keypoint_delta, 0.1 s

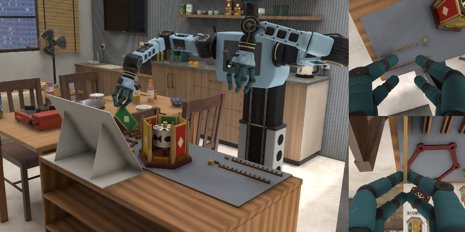R -253 426 1804, -28 92 -29, 72 1 -69, 0, tips 18 -10 130, 19 6 131, -19 5 130, -19 -6 130. L 235 257 1387, -16 98 -8, -45 0 89, 24, tips 19 20 131, 19 -20 131, -19 -20 131, -19 20 131. Base. Camera 590, 0 25 97, 100 -2 0

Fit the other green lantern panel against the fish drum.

R512503514476479472476479472t500512495i500481490m500483491r500517491 L500500500502500496498500504t500499500i500500500r500500500 B500500500
